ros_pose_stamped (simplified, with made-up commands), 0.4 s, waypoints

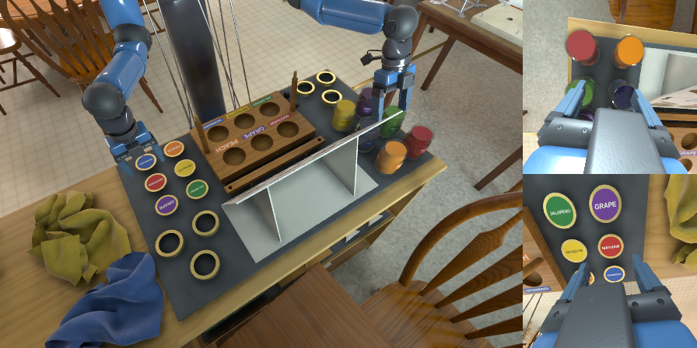R 420 -370 111, 0 -1 -100, 6 -100 1, 78. L 664 283 149, 35 -5 -94, -9 -100 2, 84. Base. Camera 974 -313 723, -48 26 -84, 53 85 -4
right_pose: {position: {x: 0.4205, y: -0.3703, z: 0.1107}, orientation: {x: 1.000, y: 0.030, z: 0.001, w: 0.004}}
right_gripper: {position: 0.0780}
left_pose: {position: {x: 0.6645, y: 0.2834, z: 0.1493}, orientation: {x: 0.983, y: -0.042, z: 0.179, w: 0.016}}
left_gripper: {position: 0.0840}
base: {forward: 0.0000, left: 0.0000, turn_left: 0.000}

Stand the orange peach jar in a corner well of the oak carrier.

right_pose: {position: {x: 0.3462, y: -0.2923, z: 0.0569}, orientation: {x: 0.999, y: 0.051, z: 0.001, w: 0.001}}
left_pose: {position: {x: 0.7342, y: 0.2442, z: 0.1347}, orientation: {x: 0.962, y: -0.062, z: 0.267, w: 0.017}}
base: {forward: 0.0001, left: 0.0001, turn_left: 0.000}
